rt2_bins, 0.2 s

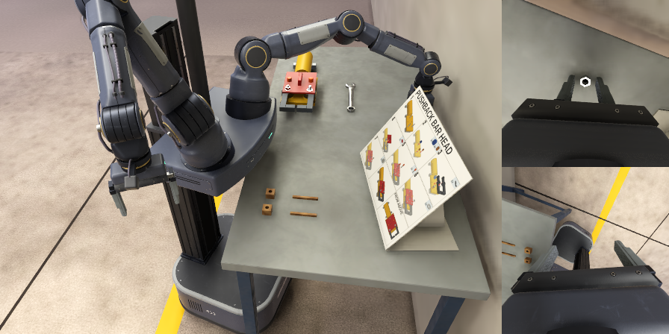R 98 -450 1075, 0 0 -100, -76 -65 0, 110. L 601 479 834, 0 0 -100, 47 -88 0, 40. Base. Camera 613 -903 1712, -36 67 -65, 90 42 -7

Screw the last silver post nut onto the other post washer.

0 128 128 128 128 128 128 0 128 128 128 128 128 128 255 128 128 128
